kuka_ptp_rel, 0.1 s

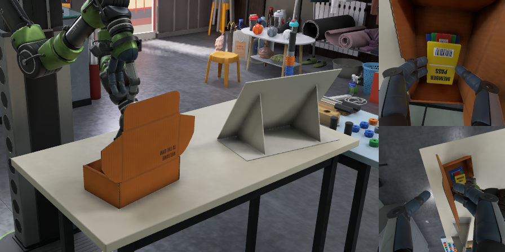R joints -16 34 99 -14 -94 -164, 653 -84 1140, 0 0 -100, -100 10 0, 45, tips 0 -31 146, 12 30 146, -12 31 146. L joints -30 12 88 -25 -69 -139, 553 4 892, 0 0 -100, 99 15 0, 53, tips 0 35 145, 12 -35 146, -12 -35 146. Torso joints 709. Base. Camera 1690 -741 1555, -71 60 -38, 63 77 3

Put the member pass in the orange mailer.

L: PTP_REL {A1 0.04, A2 0.05, A3 -1.35, A4 -0.24, A5 1.19, A6 0.59}
L: GRIP(37.8)
